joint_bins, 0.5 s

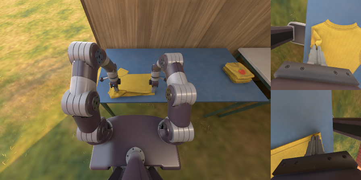R joints -3 47 24 77 2 55 -88, 418 -165 27, -41 0 -91, -91 0 41, 4. L joints -5 25 25 102 1 37 -87, 396 160 98, -16 0 -99, 99 0 -16, 4. Torso joints 700. Base. Head 0 60. Camera 10 0 759, 50 0 -87, 0 -100 0

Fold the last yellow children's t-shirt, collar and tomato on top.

128 128 128 128 128 128 128 9 131 166 115 87 128 160 125 15 128 128 128 128 128 128
